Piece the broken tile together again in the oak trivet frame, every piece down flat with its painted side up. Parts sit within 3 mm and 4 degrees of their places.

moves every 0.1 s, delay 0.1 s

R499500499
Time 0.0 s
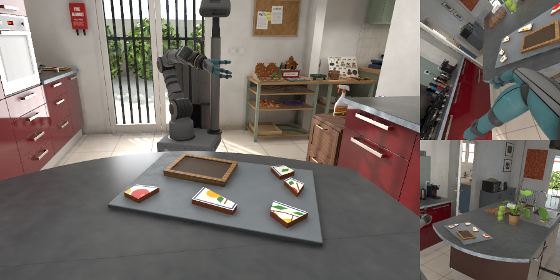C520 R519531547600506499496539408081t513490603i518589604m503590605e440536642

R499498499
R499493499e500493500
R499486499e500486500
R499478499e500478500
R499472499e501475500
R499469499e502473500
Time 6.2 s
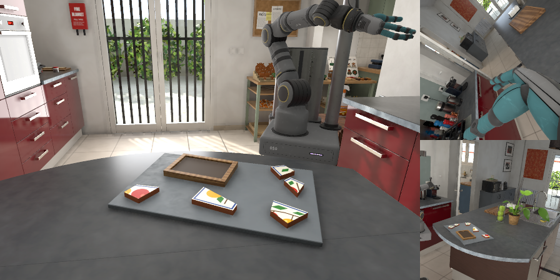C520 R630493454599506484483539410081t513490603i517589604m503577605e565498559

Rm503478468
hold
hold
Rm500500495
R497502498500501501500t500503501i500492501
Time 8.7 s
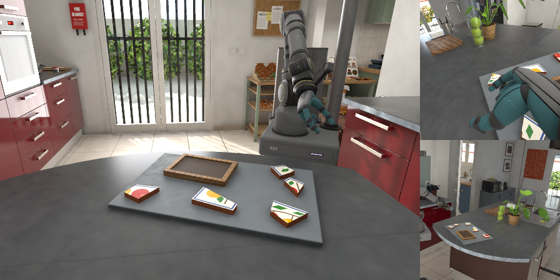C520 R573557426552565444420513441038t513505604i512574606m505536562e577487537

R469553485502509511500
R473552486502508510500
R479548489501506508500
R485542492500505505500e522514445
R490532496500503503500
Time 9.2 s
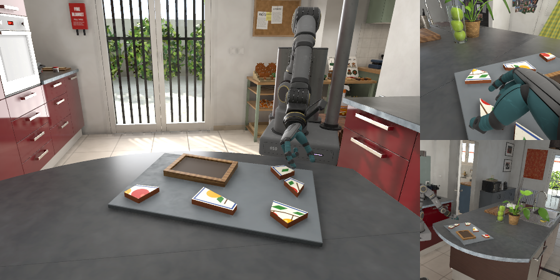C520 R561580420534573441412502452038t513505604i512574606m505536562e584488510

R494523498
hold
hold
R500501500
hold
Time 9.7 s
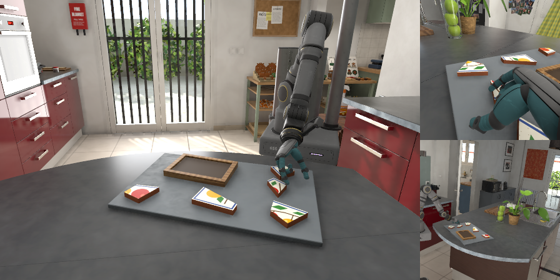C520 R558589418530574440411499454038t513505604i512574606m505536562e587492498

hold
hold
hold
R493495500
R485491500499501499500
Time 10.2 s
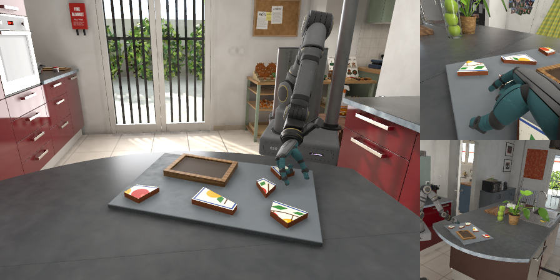C520 R558590418530574440411499454038t513505604i512574606m505536562e587492498

R471491500498503499500
R461494499497504499500
R457499499497504499500
R461504499497503498500
R471508500
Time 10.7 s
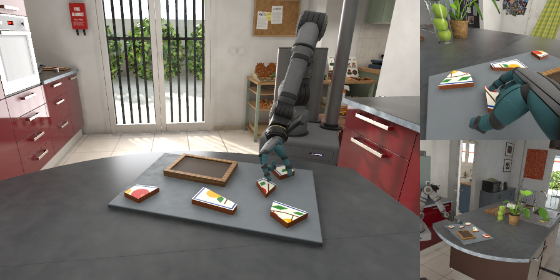C520 R545587418529572437409499458038t513505604i512574606m505536562e582492498

R481509500499502499500
R490506500
hold
hold
hold
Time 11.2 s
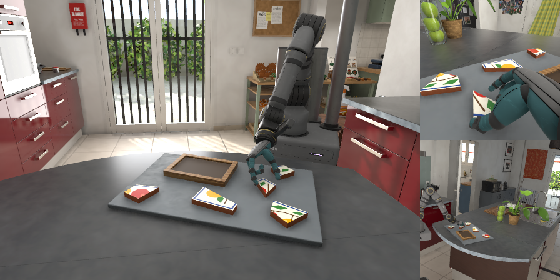C520 R538590418528571435408500460038t513505604i512574606m505536562e579494493

R500506500499500500500
R500511500
R500512500
R499509500
hold
hold
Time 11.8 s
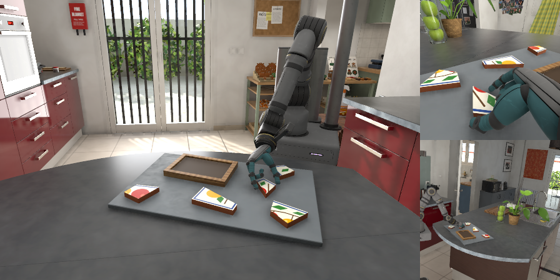C520 R538593418528570434408499460038t513505604i512574606m505536562e579497489

hold
hold
Rt500507500i500496499
Rt500512500i500490500
Rt500513500i500488500
Rt500502500i501497500
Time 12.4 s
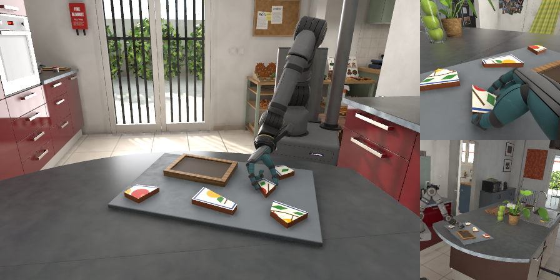C520 R538594418528570434408499460027t513513604i512567605m505536562e579497489

Rt500504499i501495499m500500498
Rt500506499i501494499m500500497
R499495501500501500500t501508499i501492499
R497487502500502500500t501508499m500500497
R493478506500507500500
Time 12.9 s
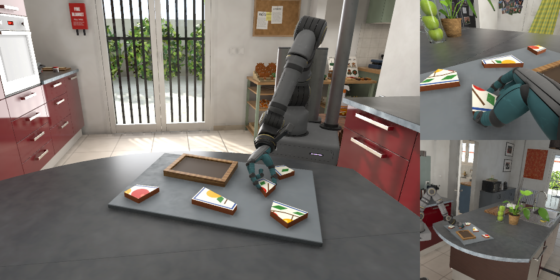C520 R538593418528570434408499461023t513515604i513564605m505536559e579497489

R487474512500513500500t501508499i500492499m500500497
R483475517500518500500
R481480520500520500500e513490521
R481486520500521500500m500500498e514494515
R481490520500521500500
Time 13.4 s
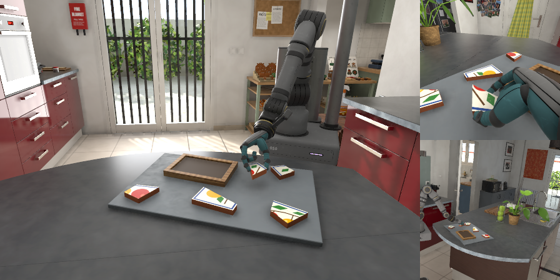C520 R531583424513570430402499482023t513515604i512564605m505536556e582491499

R480493520500521500500
R480495520501521500500m500501498
R480497519501522500500
R480499519500522500500
R480500519500522500500
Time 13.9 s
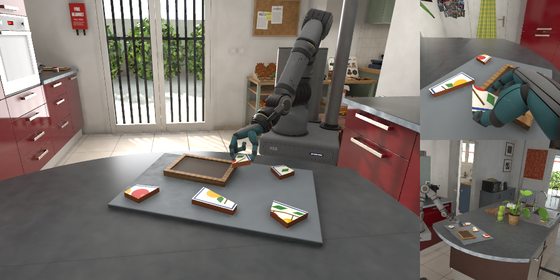C520 R522580433490571430401500513023t513515604i512564605m505537553e588490502

R480502520500522501500
R480504519500522500500e537523472
R480506518500522501500e534527470
R482509515500519500500
R486513512500514500500e507516479
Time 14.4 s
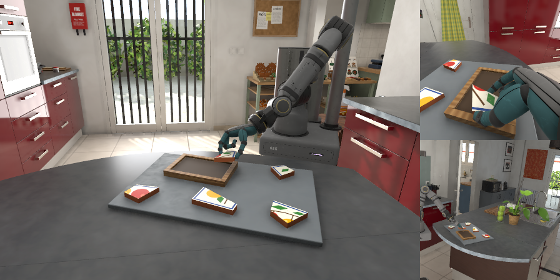C520 R513582441468570437411499545023t513515604i512564605m505537553e601498493

R491512508500509500500e499509486
R495508505
hold
hold
hold
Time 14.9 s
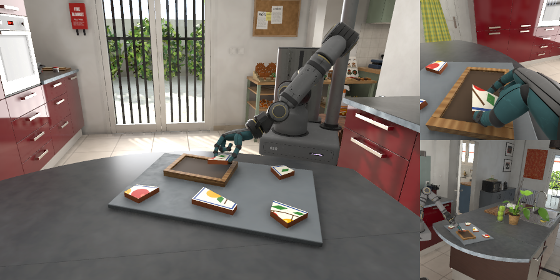C520 R510586444461570440416499554023t513515604i512564605m505537553e603502487

hold
hold
R499499500
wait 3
R499506500500499499500
R498511500
R498513500
R499510500
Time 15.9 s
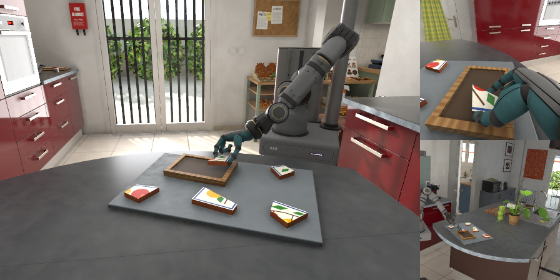C520 R510587444462570440415500553023t513515604i512564605m505537553e603503485

R500506501
R502503501
hold
R501501500
hold
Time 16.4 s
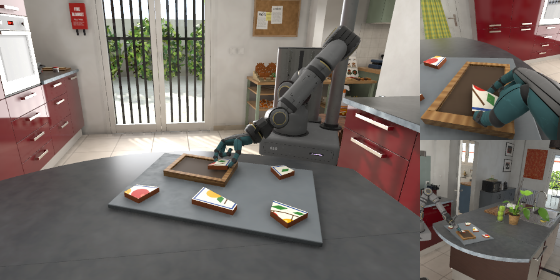C520 R510590445462571440415500553023t513515604i512564605m505537553e603505484

R499501500
hold
hold
Rt498505500i501495500
Rt499503500i501497500m500500501
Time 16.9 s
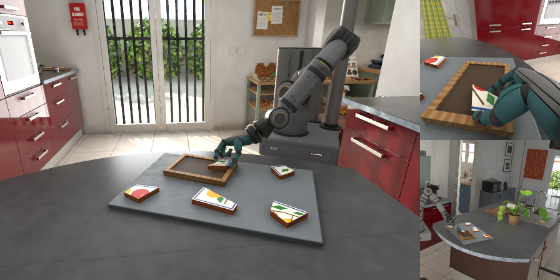C520 R510590445462571440415500553023t514515604i512564605m505537553e602505483

Rt499501500i500499500m500500501
R499499500t500499500i500500499m500500499
Rt500499500i500501500m500500499
R499497499t500498500i500501500
R497490498502498501500t500497500i500502500
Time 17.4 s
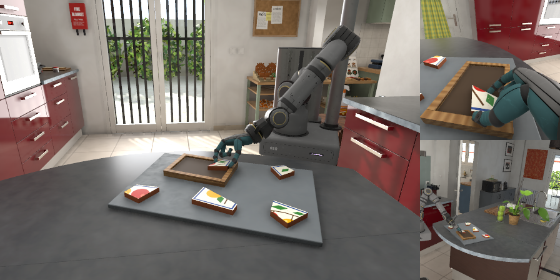C520 R510590445462571440415500553026t514513605i512566605m505537553e603505484

R494482496504496501500t500494500i500505500m500500502
R488479492509492503500t499489500i500511500m500500505
R483481489513489504500t499485500i500515500
R480485486516487505500t499489500m500500505
R479488485516486505500m500500504
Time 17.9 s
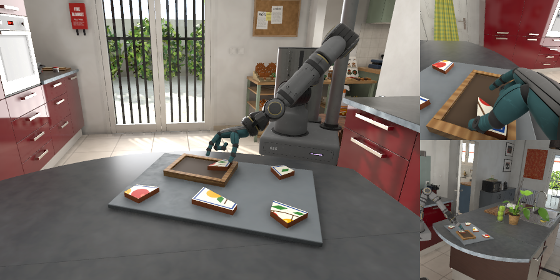C520 R506583442465576445411491544046t513500605i512580605m505537557e602503485

R480491485516486505500m500499504e487502492
R480492485516485506500e484501493
R480493485517485506500e481500494
R479494485517485506500e483502492
R479495485516486505500e486507489
